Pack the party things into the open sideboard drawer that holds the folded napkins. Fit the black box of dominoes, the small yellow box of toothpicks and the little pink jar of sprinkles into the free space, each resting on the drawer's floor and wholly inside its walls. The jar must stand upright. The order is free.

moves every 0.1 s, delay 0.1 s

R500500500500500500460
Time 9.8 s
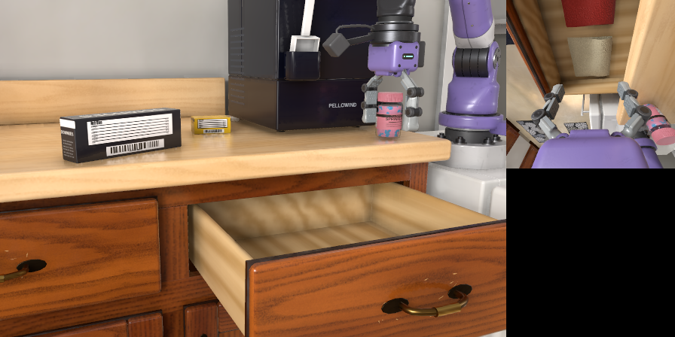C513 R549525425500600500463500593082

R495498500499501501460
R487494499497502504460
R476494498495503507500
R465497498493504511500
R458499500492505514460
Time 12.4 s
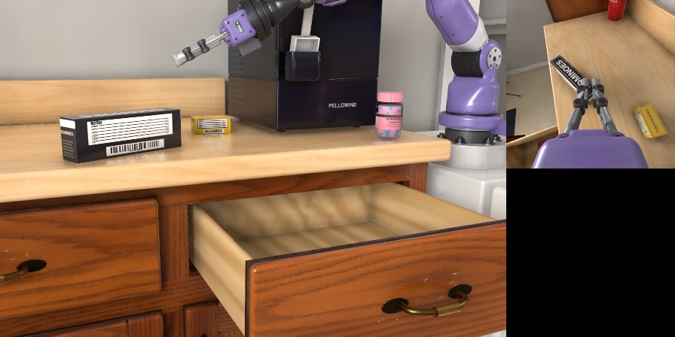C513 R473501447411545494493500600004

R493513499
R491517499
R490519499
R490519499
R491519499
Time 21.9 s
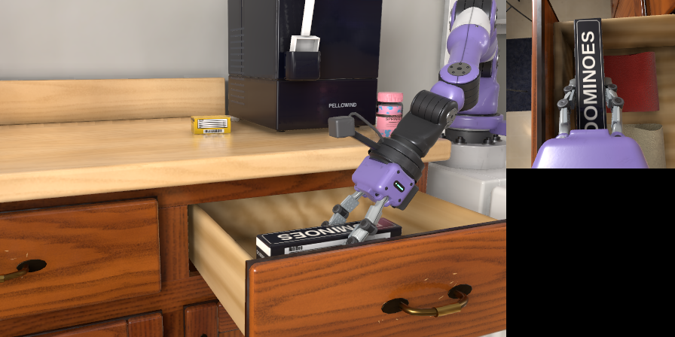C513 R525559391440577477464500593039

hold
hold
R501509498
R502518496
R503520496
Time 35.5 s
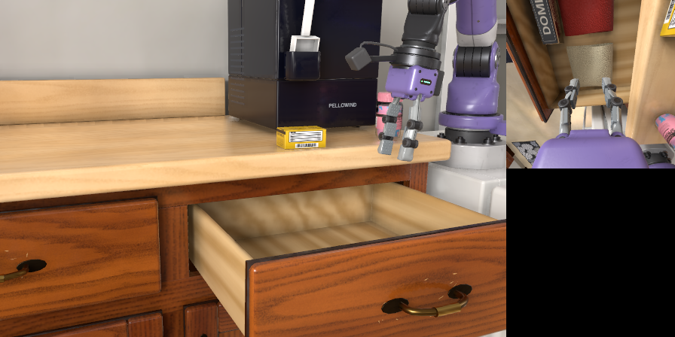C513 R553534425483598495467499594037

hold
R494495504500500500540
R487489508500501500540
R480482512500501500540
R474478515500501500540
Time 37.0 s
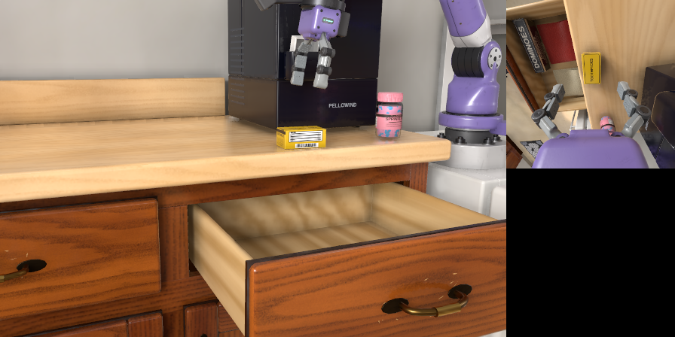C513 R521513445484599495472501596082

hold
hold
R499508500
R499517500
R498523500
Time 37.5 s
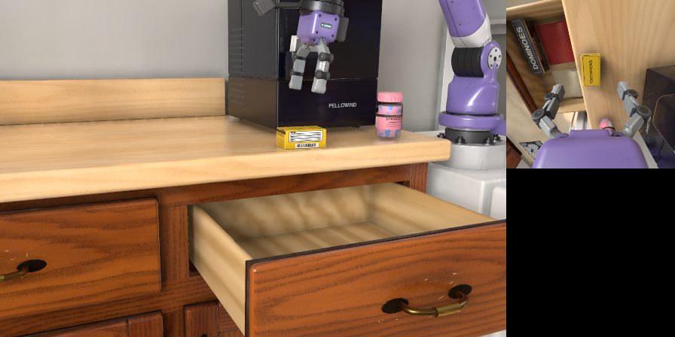C513 R521516445483598495472500596082

R498526500
R498524500
R499519500
R500515500
R499512499
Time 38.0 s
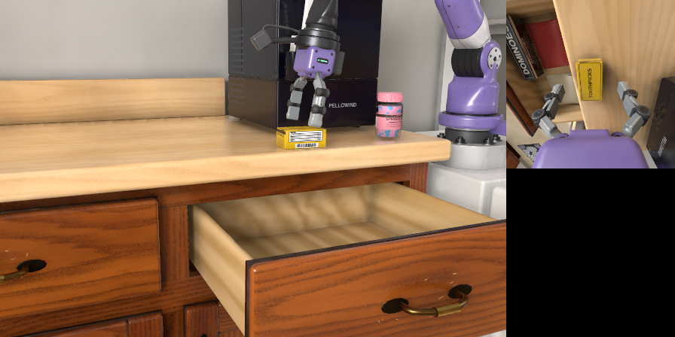C513 R520528445483598495472500596082

R499507500
R500502500
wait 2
R500500500500500500460
R500500500500500500460
R500500500500500500460
hold
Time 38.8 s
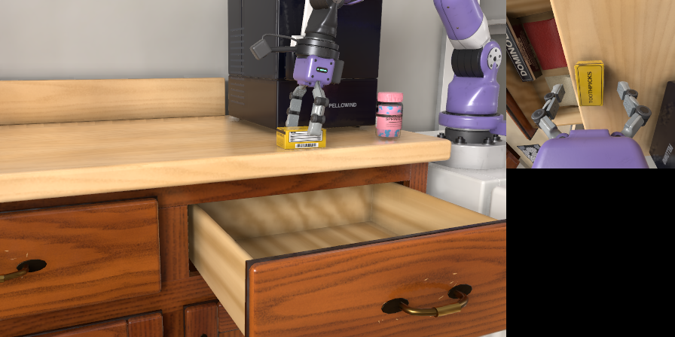C513 R520530445483598495472500596082

hold
R500500500500500500460
hold
hold
hold
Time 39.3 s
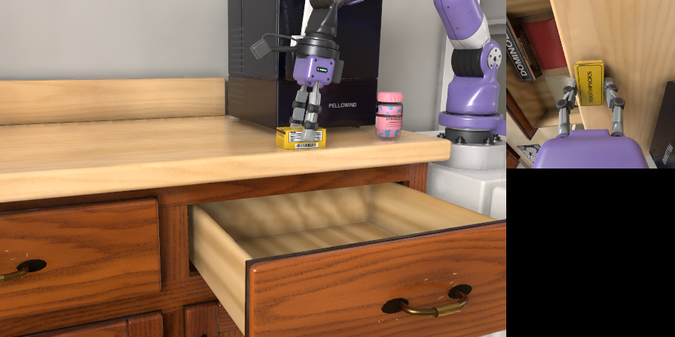C513 R520530445483598495472500596040

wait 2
R500500500500500500497
R500500500500500500497
R500500500500500500497
hold
R500498500
R501490499
R504481498
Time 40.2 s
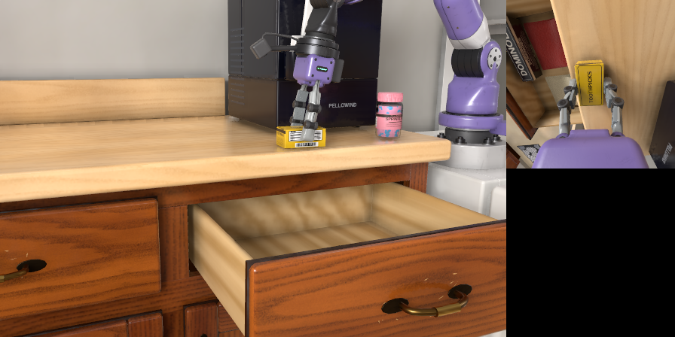C513 R520528445483598495472500596039

R514480492
R525484485500499500500
R536494480500498500500
R543504476500498500500
R545513474
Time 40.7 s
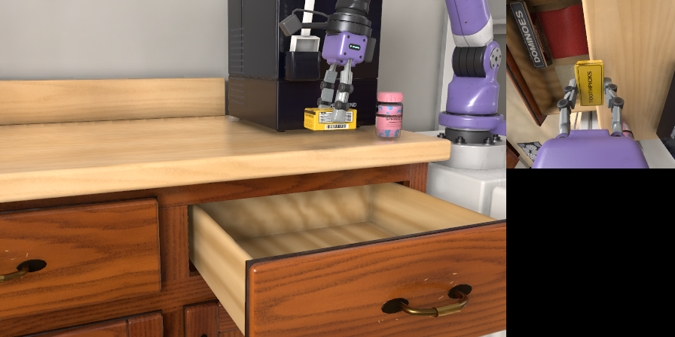C513 R535523436483598495470500595039

R544519475500498499500
R542523476500498499500
R541526477500498499500
R540530477500498499500
R538533478500498499500
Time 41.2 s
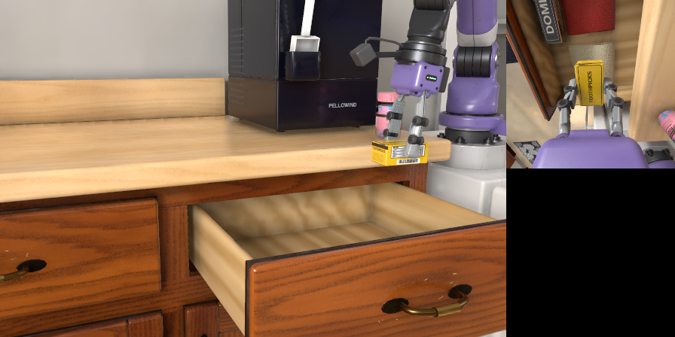C513 R558535422483598495467499594039

R535536480499498499500
R533538482499498499500
R529540484
R523540487500498500500
R514533492
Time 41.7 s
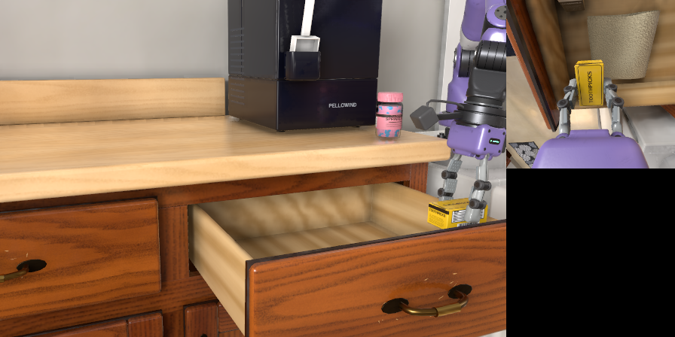C513 R574556412483598495464499593039

R507524496499499499500
R503513498
hold
hold
hold
R501510498
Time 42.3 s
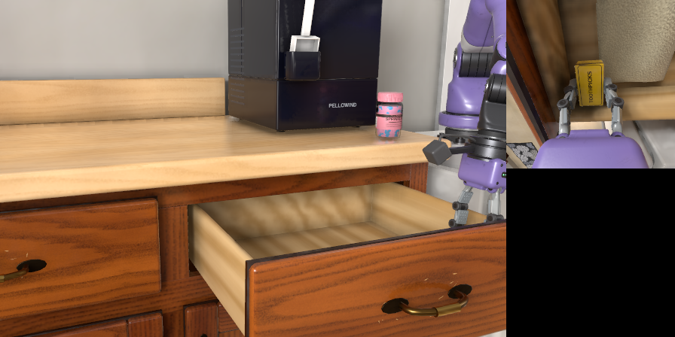C513 R576563411484599494463500593039

R502520496
R502521497
R501517498
R500514499
R500510499
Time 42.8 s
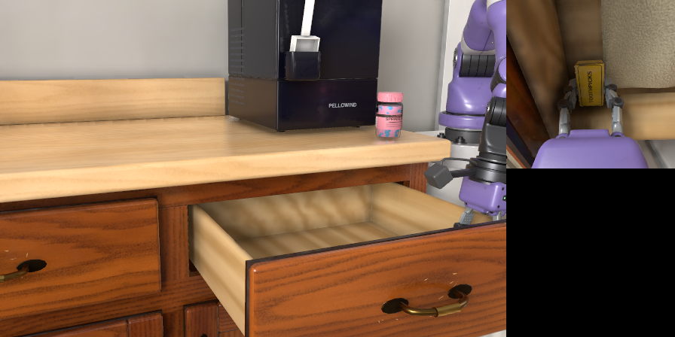C513 R577572409484599494463500593039

R500505500
hold
R500500500
hold
R500500500500500500505
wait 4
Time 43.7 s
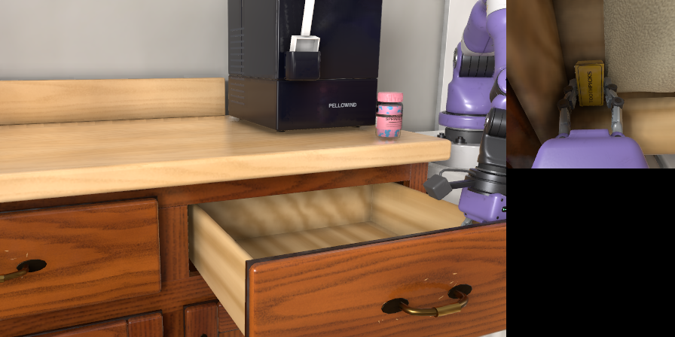C513 R577574409484599494463500593041

hold
hold
hold
R500492500
R500482501
R499471503500499500500
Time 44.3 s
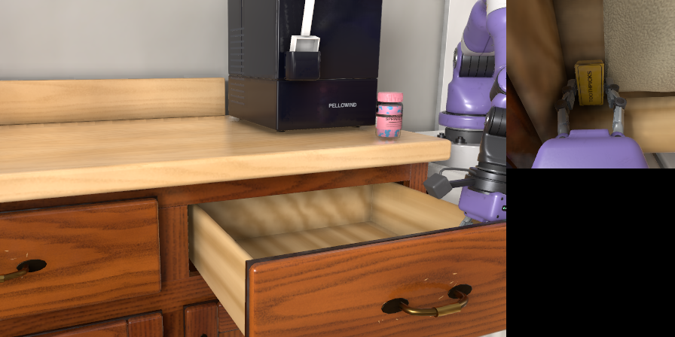C513 R577571409484599493463500593044

R498463507500498500500
R496458514500497500500
R494456519501496500500
R494456523501496500500
R493457525501496500500
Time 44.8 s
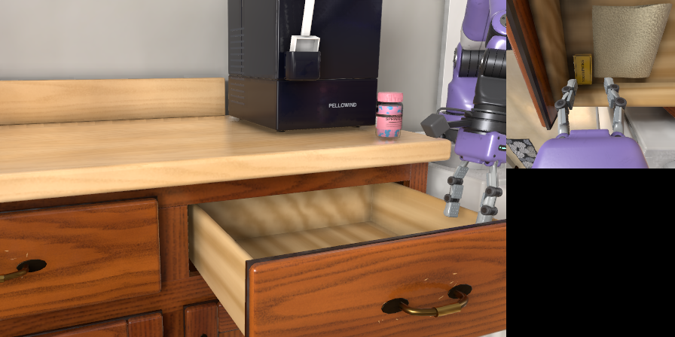C513 R575549416484598492458501591044

R492458527501496500500
R492459529501496500500
R492461530501496500500
R492461531501496500500
R491462532501496500500
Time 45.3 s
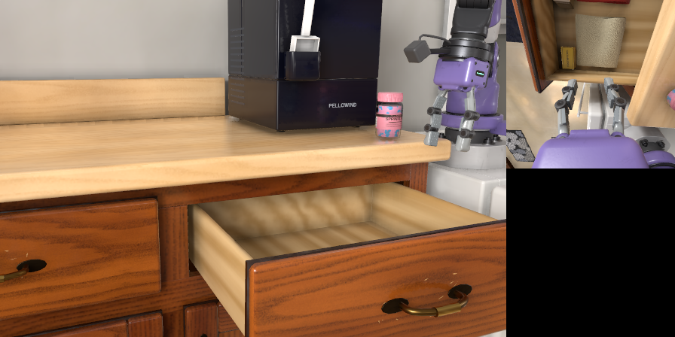C513 R571526432485598491451501587044

R490463533501496500500
R490464535501496500500
R490466536501496500500
R489469537501496500500
R488473538501497501500
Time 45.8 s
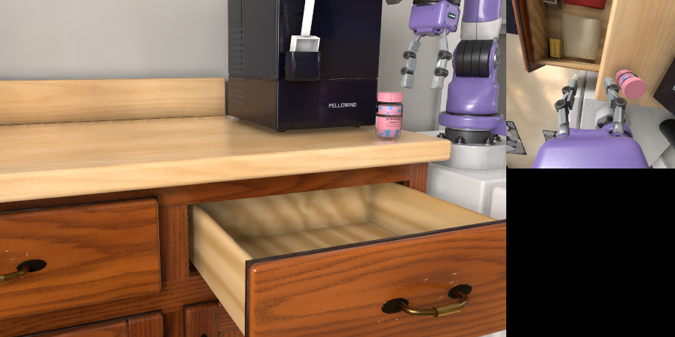C513 R566507451486598489445501583044

R489483535501497501500
R491494530501497500500
R493505520
R496512510501499500500
R498509503
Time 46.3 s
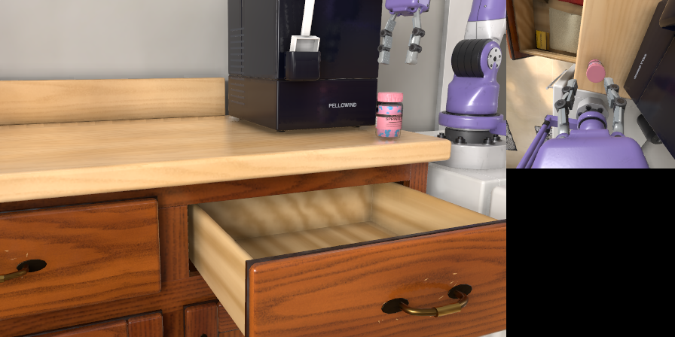C513 R562502466486598489441501581044

R499503501
hold
hold
R500505501500500500538
R500511502
